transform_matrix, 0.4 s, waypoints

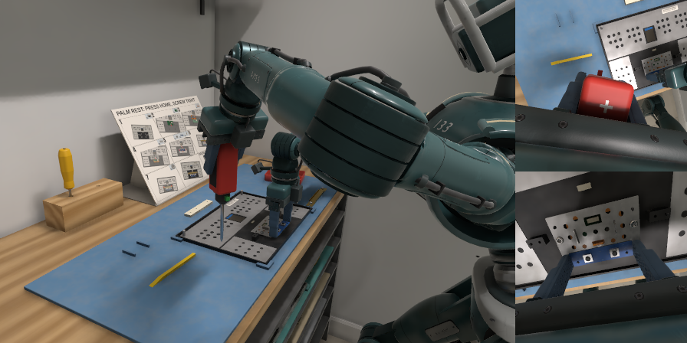R 437 -1 28, 0 -1 -100, -1 -100 1, 83. L 489 219 241, 37 -22 -90, -51 -86 0, 42. Base. Camera 165 786 458, 38 -86 -33, -91 -42 5
right matrix: 1.000 -0.008 0.000 0.437 -0.008 -1.000 -0.008 -0.001 0.000 0.008 -1.000 0.028; gripper: 0.083
left matrix: 0.781 -0.506 0.366 0.489 -0.457 -0.862 -0.218 0.219 0.426 0.003 -0.905 0.241; gripper: 0.042
base: 0.000 0.000 0.000

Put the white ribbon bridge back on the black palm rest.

right matrix: 1.000 -0.008 0.006 0.437 -0.008 -1.000 -0.002 -0.002 0.006 0.002 -1.000 0.027; gripper: 0.094
left matrix: 0.781 -0.506 0.366 0.489 -0.457 -0.862 -0.218 0.218 0.426 0.003 -0.905 0.242; gripper: 0.032
